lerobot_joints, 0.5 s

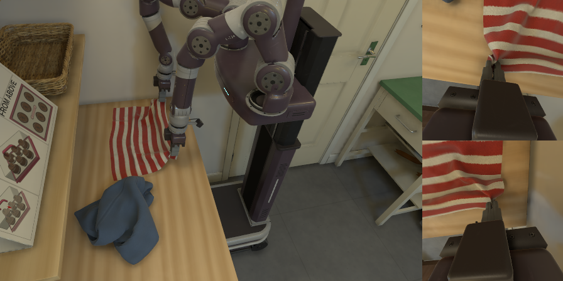R joints 21 80 -15 134 -7 -26 -15, 340 -284 909, 14 0 -99, 0 -100 0, 2. L joints -28 24 85 63 -60 4 89, 334 59 908, 12 1 -99, 2 -100 -1, 8. Torso joints 910. Base. Camera 432 806 1755, -22 -66 -72, -97 24 7
{"right_j1.pos": 20.9, "right_j2.pos": 79.6, "right_j3.pos": -15.3, "right_j4.pos": 133.7, "right_j5.pos": -6.7, "right_j6.pos": -25.9, "right_j7.pos": -14.9, "right_grip.pos": 3, "left_j1.pos": -28.2, "left_j2.pos": 24.4, "left_j3.pos": 84.6, "left_j4.pos": 62.7, "left_j5.pos": -60.2, "left_j6.pos": 4.4, "left_j7.pos": 89.2, "left_grip.pos": 8, "t1.pos": 909.9, "forward.pos": 0.0, "left.pos": 0.0, "turn_left.pos": 0.0}

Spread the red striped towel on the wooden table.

{"right_j1.pos": 22.6, "right_j2.pos": 85.2, "right_j3.pos": -12.8, "right_j4.pos": 130.5, "right_j5.pos": -1.9, "right_j6.pos": -25.0, "right_j7.pos": -20.7, "right_grip.pos": 5, "left_j1.pos": -30.3, "left_j2.pos": 34.0, "left_j3.pos": 80.4, "left_j4.pos": 64.1, "left_j5.pos": -57.7, "left_j6.pos": 1.2, "left_j7.pos": 88.6, "left_grip.pos": 8, "t1.pos": 909.9, "forward.pos": 0.1, "left.pos": -0.2, "turn_left.pos": 0.0}
